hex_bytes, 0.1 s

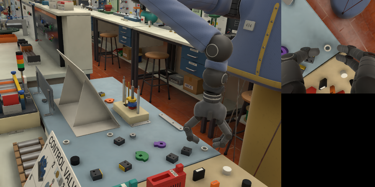R 259 538 875, 1 100 0, 97 0 -26, 47, tips 0 -35 159, 15 34 160, -15 34 160. Base. Camera 567, 1 37 93, 100 -3 0

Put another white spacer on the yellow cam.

8097F0821800800800BFD8008008008007F38008007F2805800800800
